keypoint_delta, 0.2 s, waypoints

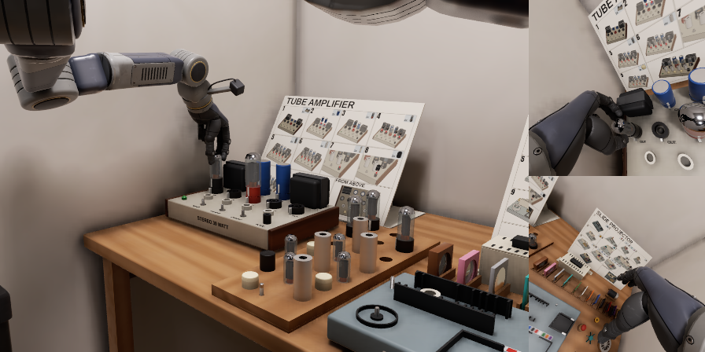R 401 10 486, 0 100 0, 69 0 73, 96, tips 15 -12 123, 21 106 124, 4 106 125, -13 107 122, -28 104 102. L -114 207 1147, -2 100 1, -31 0 -95, 36, tips 15 -21 124, 23 -71 126, 6 -72 126, -10 -42 59, -21 -40 54. Base. Camera 342, 0 22 98, 100 0 0

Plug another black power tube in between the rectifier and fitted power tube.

R500500500499500500499500500 L500500500501500504498500496t500500500i500499500m500500500r500501504l501502503 B500500500
